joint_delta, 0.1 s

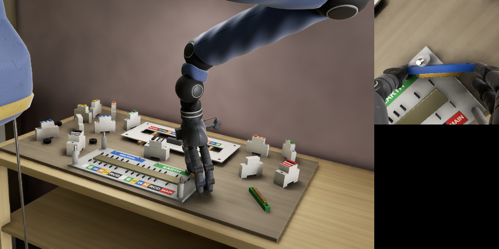R joints 89 63 -122 123 -64 -28 -72, 554 -417 44, 13 -12 -99, -78 -62 -3, 110, tips 0 -60 181, 15 71 179, -15 74 178. Torso joints 871. Base. Camera -532 -772 598, 89 32 -33, 37 -93 8

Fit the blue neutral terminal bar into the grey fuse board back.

R508501504508485506511485t500513500i500485501m500500500 B500500500
